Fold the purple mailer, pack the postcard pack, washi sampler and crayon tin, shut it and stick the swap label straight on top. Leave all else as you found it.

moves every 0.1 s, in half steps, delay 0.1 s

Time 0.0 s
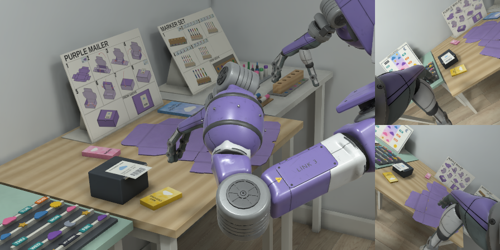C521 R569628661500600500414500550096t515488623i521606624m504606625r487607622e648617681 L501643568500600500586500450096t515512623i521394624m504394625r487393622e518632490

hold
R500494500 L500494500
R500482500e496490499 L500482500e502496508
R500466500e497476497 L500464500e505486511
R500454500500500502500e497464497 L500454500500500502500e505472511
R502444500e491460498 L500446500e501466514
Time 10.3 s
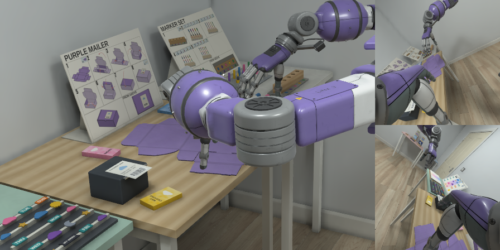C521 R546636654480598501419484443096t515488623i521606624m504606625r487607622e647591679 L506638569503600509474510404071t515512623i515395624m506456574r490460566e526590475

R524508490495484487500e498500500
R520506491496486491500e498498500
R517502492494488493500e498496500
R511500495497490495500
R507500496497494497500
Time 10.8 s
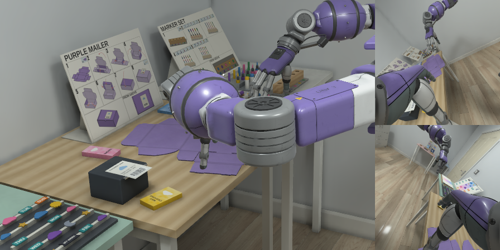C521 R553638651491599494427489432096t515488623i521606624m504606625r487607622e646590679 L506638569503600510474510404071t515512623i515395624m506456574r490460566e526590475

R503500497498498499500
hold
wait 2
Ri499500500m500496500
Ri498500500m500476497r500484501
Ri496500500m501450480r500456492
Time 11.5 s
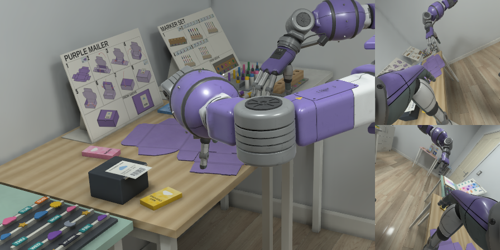C521 R554638651492599492429489430096t515488623i521606624m504605625r487607622e646590679 L506638569503600510474510404071t515512623i515395624m506456574r490460566e526590475

Ri495500500m502447457r502439465
Rm502468458r503455448
Rm501489476
hold
Rm500499495r500500494
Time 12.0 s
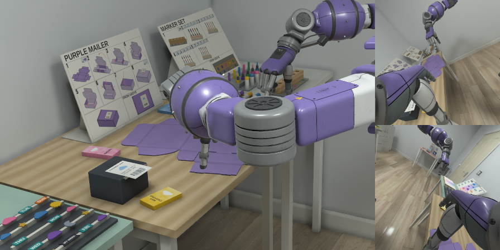C521 R554638651492599492429489430072t515488623i515604624m506545581r490540578e646590679 L506638569503600510474510404071t515512623i515395624m506456574r490460566e526590475

Rr500501496
B500499500
B501497501
B503494502
B504491503
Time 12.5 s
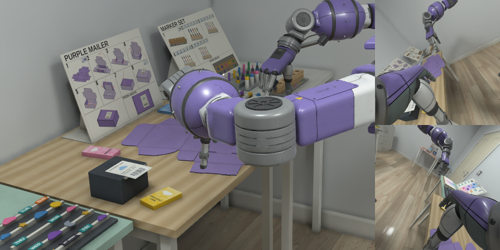C521 R554638651492599493429489430071t515488623i515604624m506543575r490540566e646590680 L506638569503599510474510404071t515512623i515395624m506456574r490460566e526590475

B505488503
B506485504
B507483505
B508481506
B508479506
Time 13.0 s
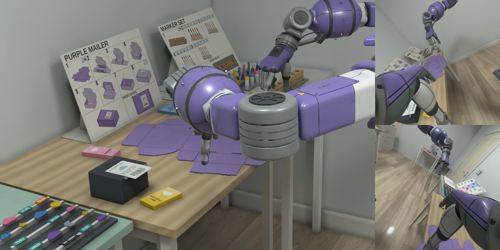C521 R554638657493599492430489429071t515488623i515604624m506543575r490540566e645590688 L507638575503599510475510404071t515512623i515395624m506456574r490460566e528590481

B509477507
B511474508
B512472509
B512471509
B513469509
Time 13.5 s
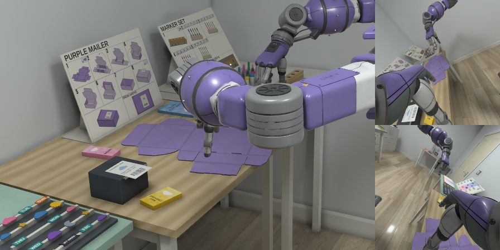C521 R553638670493599492432489427071t515488623i515604624m506543575r490540566e643590702 L508638586502599510478510403071t515512623i515395624m506456574r490460566e532590493

B514467510
B514466510
B515464510
B515463511
B516462512
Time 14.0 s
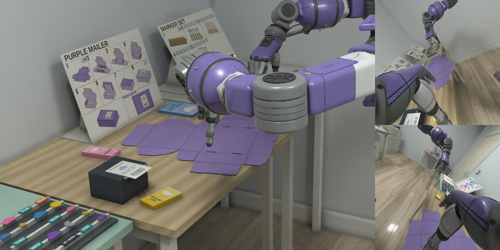C521 R551638686493599492435489425071t515488623i515604624m506543575r490540566e640590722 L509638601502599510482510402071t515512623i515395624m506456574r490460566e537590509

B516462511
B516462511
B516461512
B516461512
B516461512
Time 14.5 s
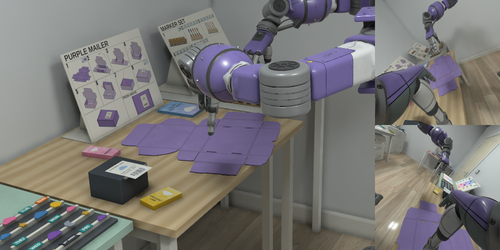C521 R548638706493599492438489422071t515488623i515604624m506543575r490540566e635590746 L510638618502599510486510401071t515512623i515395624m506456574r490460566e542590528

B516462511
B516461512
B516463511
B516463511
B515463511
